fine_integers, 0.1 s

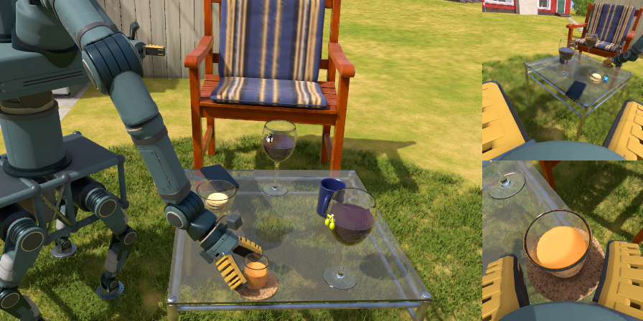R 119 -784 490, 28 -76 -59, -94 -34 0, 72. L 508 38 750, 2 -100 -7, -100 -1 -6, 87. Camera -472 -1250 1140, 68 58 -45, 66 -75 4
11924,-78352,49037,19762,-13828,10111,7248,50840,3769,74970,12467,-12947,12290,8696

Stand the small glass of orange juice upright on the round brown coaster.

11078,-76086,51237,19784,-13817,10084,7164,50834,3780,74973,12467,-12946,12292,8702
